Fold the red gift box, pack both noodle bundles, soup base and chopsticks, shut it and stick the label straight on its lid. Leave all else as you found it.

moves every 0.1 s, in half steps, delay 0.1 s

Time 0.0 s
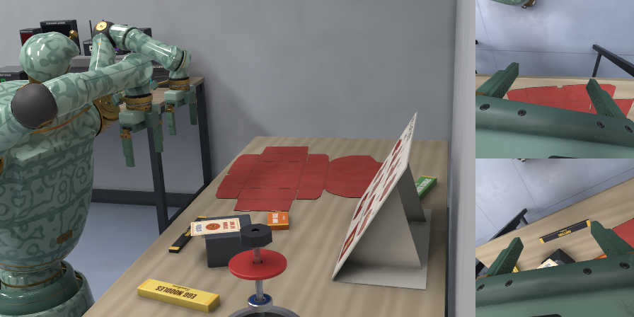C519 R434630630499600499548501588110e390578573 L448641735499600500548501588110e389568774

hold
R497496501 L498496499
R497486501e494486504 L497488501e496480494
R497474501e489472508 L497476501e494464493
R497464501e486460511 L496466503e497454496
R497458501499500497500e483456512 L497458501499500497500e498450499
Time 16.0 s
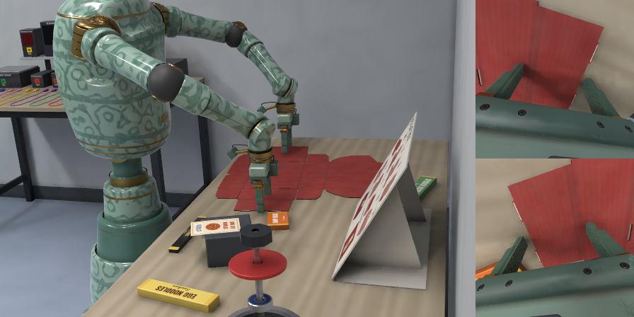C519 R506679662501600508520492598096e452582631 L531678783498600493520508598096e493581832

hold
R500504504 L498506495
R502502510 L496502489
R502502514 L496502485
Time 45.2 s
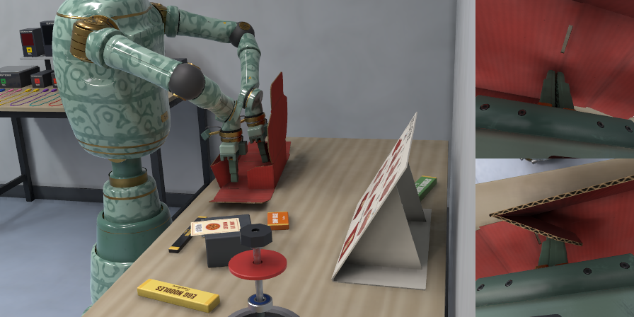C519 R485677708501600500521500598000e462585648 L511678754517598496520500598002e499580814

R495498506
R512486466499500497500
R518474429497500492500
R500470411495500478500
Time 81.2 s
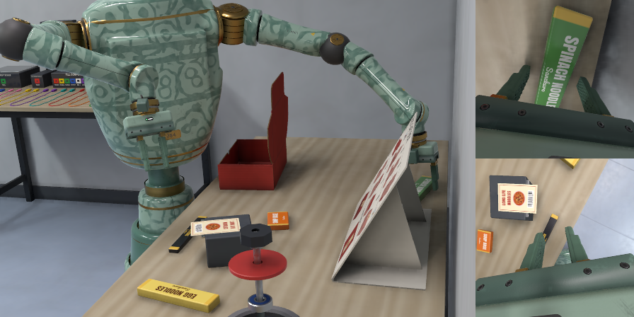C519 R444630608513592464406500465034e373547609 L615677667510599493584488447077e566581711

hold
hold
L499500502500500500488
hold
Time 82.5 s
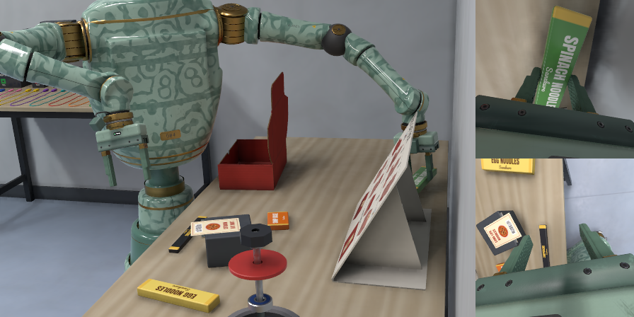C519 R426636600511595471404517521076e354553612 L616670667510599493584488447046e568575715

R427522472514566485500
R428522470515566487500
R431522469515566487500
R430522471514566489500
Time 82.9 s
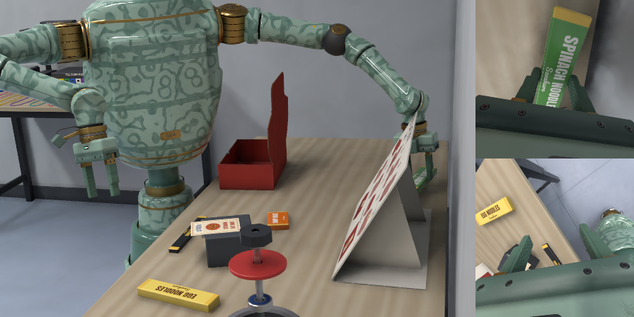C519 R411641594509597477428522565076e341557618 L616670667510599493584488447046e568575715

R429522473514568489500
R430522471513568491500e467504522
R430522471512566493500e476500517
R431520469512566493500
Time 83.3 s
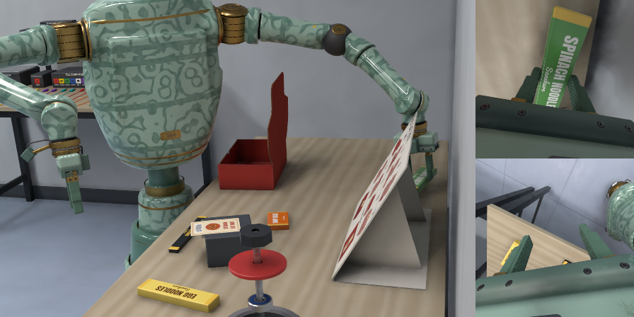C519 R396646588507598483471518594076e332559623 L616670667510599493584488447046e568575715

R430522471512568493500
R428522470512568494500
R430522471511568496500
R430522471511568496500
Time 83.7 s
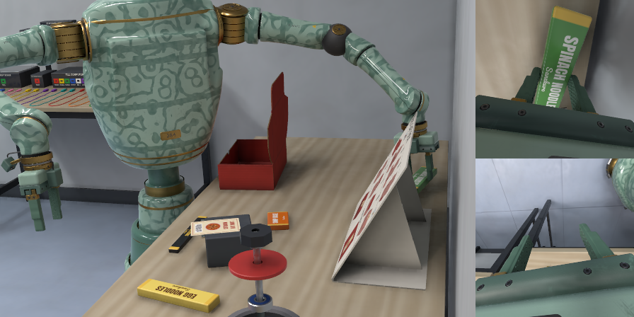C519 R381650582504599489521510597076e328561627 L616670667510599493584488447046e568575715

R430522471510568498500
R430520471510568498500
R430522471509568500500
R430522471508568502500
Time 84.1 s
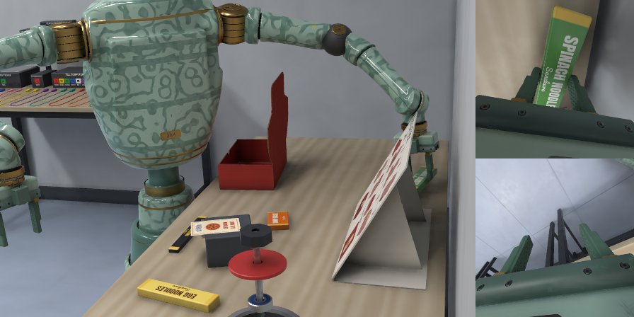C519 R366655575502600495566502575076e327563628 L616670667510599493584488447046e568575715

R433520473508564502500
R458512482506540501500
R485504495502514501500
hold
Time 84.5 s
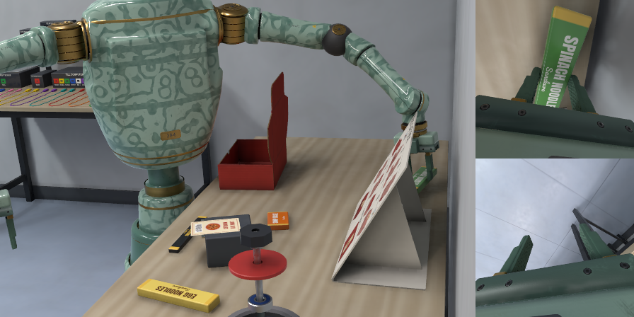C519 R353659570500600500591499541076e329565627 L616670667510599493584488447046e568575715

hold
hold
hold
hold
L497496501
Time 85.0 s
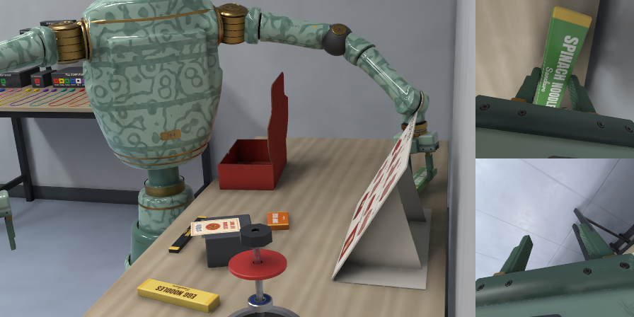C519 R353659570500600500592500540076e329565627 L616670667510599493584488447046e568575715

hold
hold
hold
B500500503
B501499512
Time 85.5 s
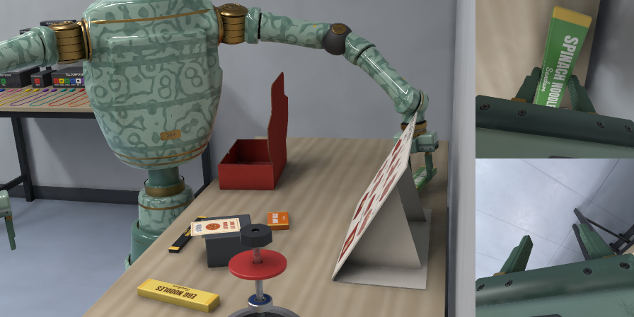C519 R353659570500600500591500540076e329565627 L615669667510599493584488447046e568575715

B502498525
B503496538
B503495549
B504495559
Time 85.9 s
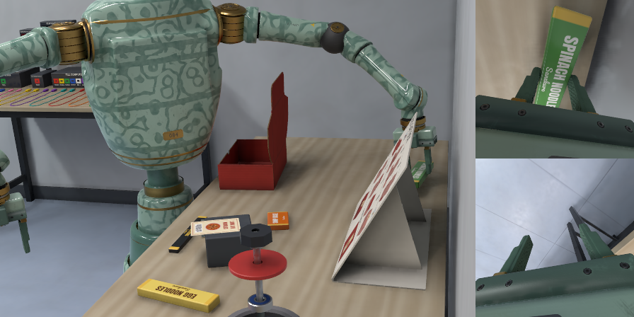C519 R365659563500600500588500548076e335565619 L618670682511599494588488455046e567575723

B505494567
B505493573
B505493577
B506493577
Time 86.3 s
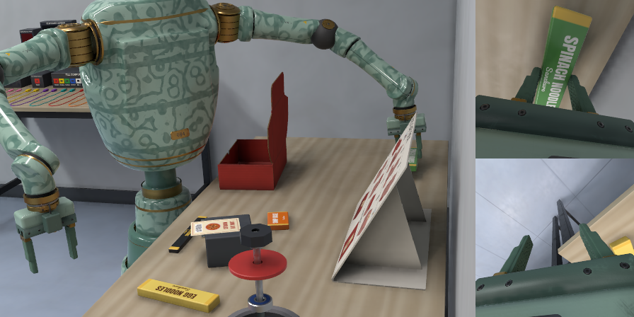C519 R397659550500600500576500565076e354565599 L621670718512599497596488474046e563575747

B506493576
B505494573
L500498500 B504494566
B504495557
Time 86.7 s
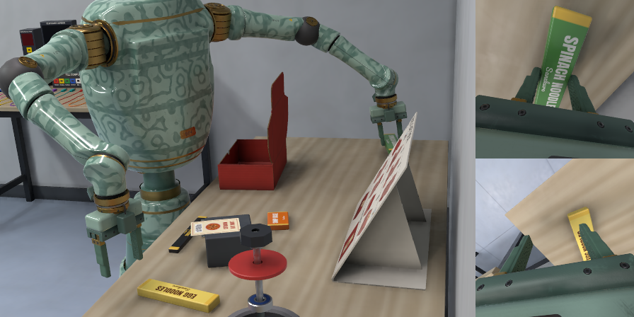C519 R434659543500600500560500580076e382565582 L615670756512599499599488495046e552575772

B504496547
B503497535
B501498522
B500499509
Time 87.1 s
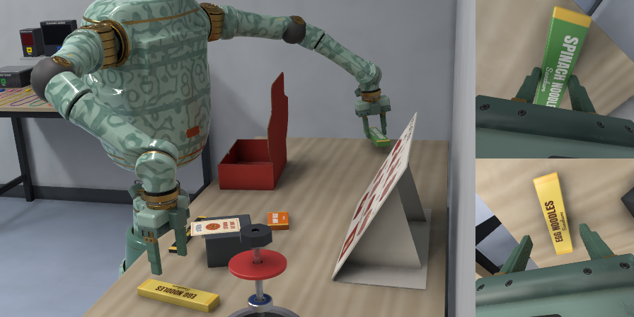C519 R455659543500600500549500587076e401565574 L608670778512599501599488508046e542575787

hold
hold
hold
hold
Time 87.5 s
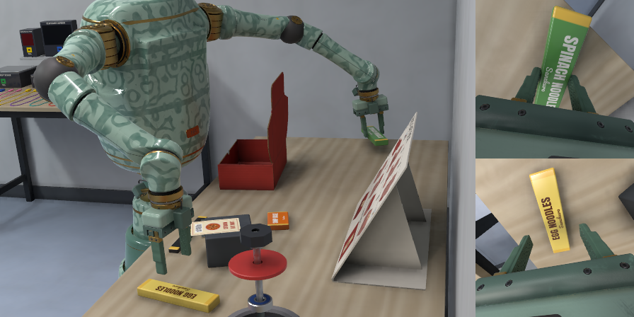C519 R456659543500600500549500587076e403565574 L607669779512599501599488509046e540575788

hold
hold
hold
R501532498
R503564495
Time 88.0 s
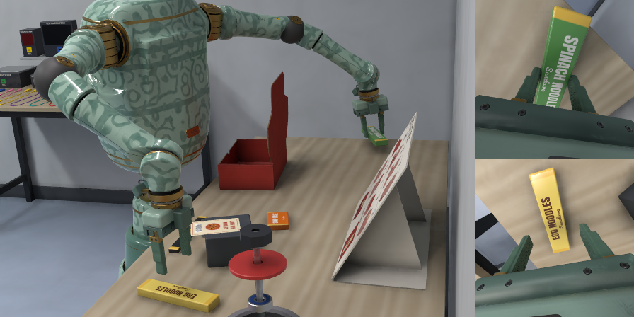C519 R456660543500600500549500587076e403565574 L607669779512599501599488509046e540575788

R504578495500498500500
R504574495
R502556496
R501538498
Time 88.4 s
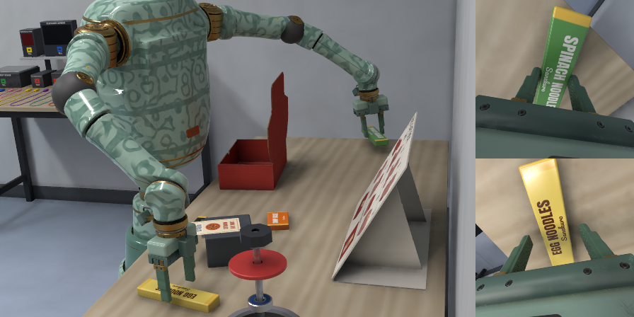C519 R457676542500600500548500588076e410573575 L607669779512599501599488509046e540575788

R500518500
hold
hold
R498498499500500500477
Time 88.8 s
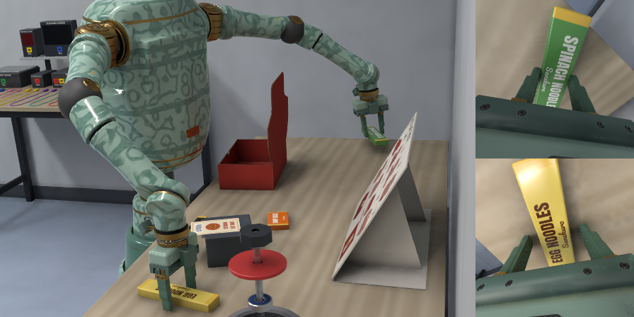C519 R457679542500600500548500588076e413577576 L607669779512599501599488509046e540575788

hold
R500500500
hold
hold
R500498500500500500489
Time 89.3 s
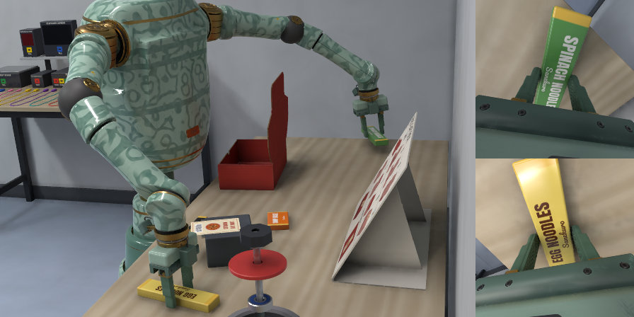C519 R457679542500600500548500588053e413577576 L607669779512599501599488509046e540575788

hold
R500500500
hold
hold
R497460501 L480478462500508500500
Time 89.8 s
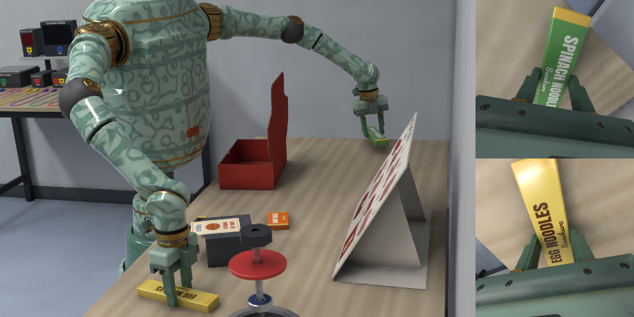C519 R457679542500600500548500588045e413577576 L607669779512599501599488509046e540575788

R497422501e468444489 L463456425500514500500
R497402501e460440490 L453444409500518500500
R497402501e458448495 L451444408499518502500
R500404500 L453446407499518502500
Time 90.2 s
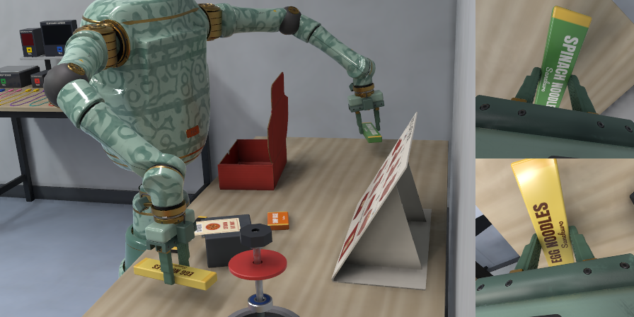C519 R457664542500600500548500588045e407569574 L600661764513599500599487499046e539568793

R500410500 L455446408499518502500
R499442502 L453446407499518502500
L453446409499518502500e510472485
R498496499 L455448408499518502500
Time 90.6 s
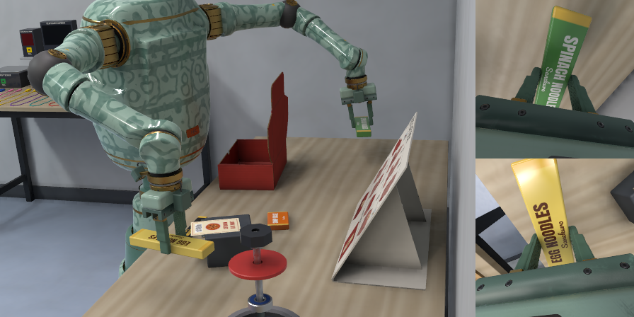C519 R457649542500600500548500588045e400562574 L590650745512599498598488486046e539563794

L455446408499518502500
L453446409500518500500
L453446409500518500500
L453446407500518500500
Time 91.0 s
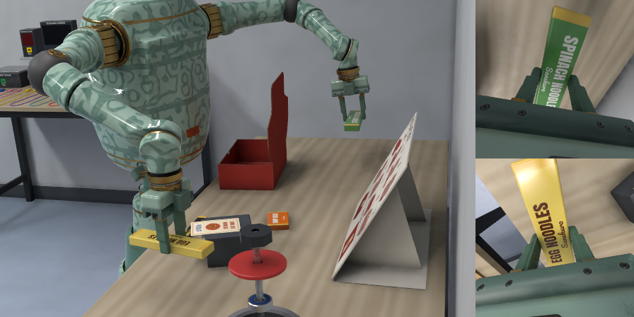C519 R457649542500600500548500588045e400561574 L580639726511599497596488473046e542557788

R500498500 L455446408499518502500e519468447
L454446410499518502500e517462442
L454446410500518500500
L454448410500518500500
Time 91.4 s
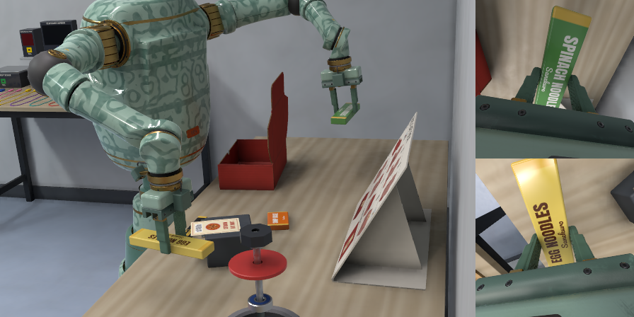C519 R457649542500600500548500588045e400562574 L570628706510599496591489461046e546551777

L456448411500518500500
L456446411498518499500
L454446410498518499500
L454446411500518500500
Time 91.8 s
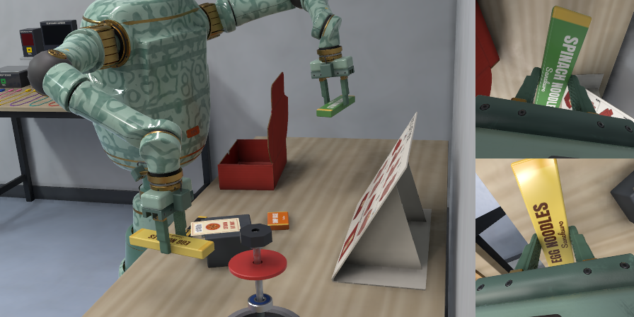C519 R457649542500600500548500588045e400562574 L561617687510599494585489449046e548544762

L454446411500518500500
L454446410498518499500
L454448410497518501500e481468424
L454446411497518501500e475468422
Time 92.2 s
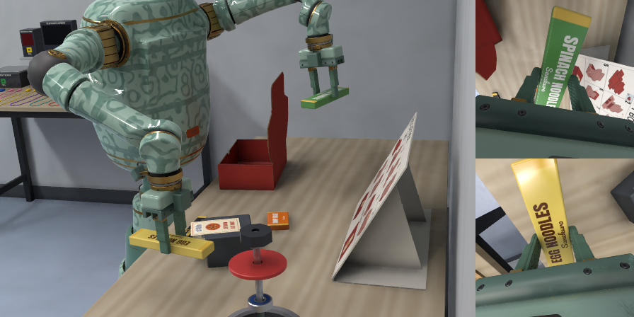C519 R457649542500600500548500588045e400562574 L551606668509599493578489438046e546538745

L454446411498518499500e472476420
L455448412499518497500
L458450416498516499500
L474466448498510499500
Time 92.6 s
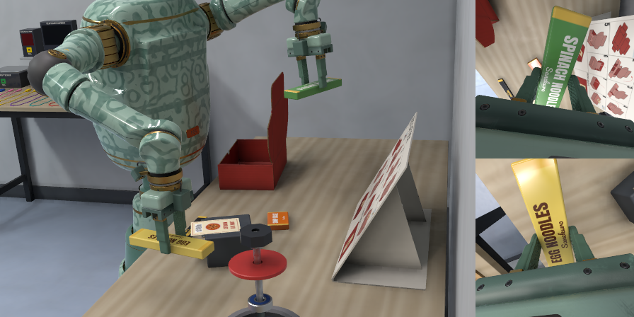C519 R457649542500600500548500588045e400562574 L541595649508599492569488428046e540533728

hold
L499498502
hold
hold
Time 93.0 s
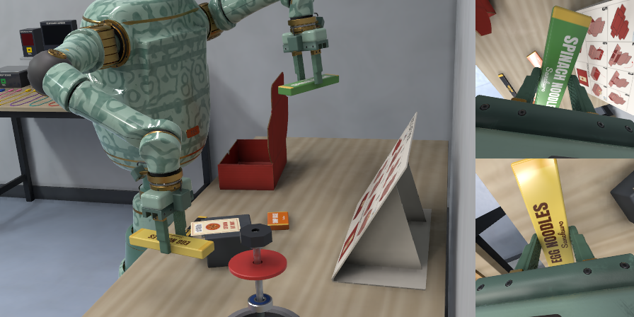C519 R457649542500600500548500588045e400562574 L539592644508599491566488426046e537532722

L499498502
hold
L500498504
hold
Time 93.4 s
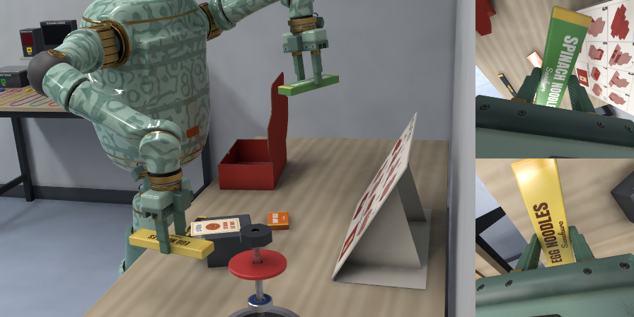C519 R457649542500600500548500588045e400562574 L539592644508599491566488426046e537532722

R497498501
hold
hold
B498500503
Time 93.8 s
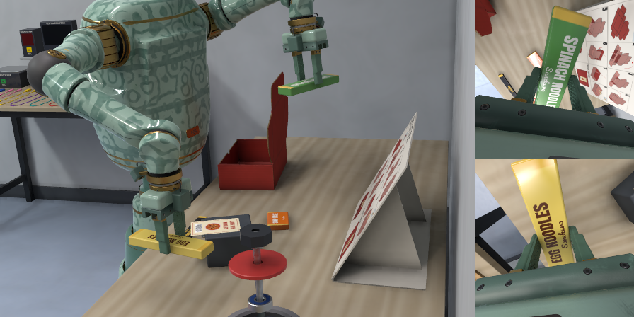C519 R457649542500600500548500588045e400562574 L539592645508599491566488426046e537532722

B493499512
B485497526
B477494539
B470492551
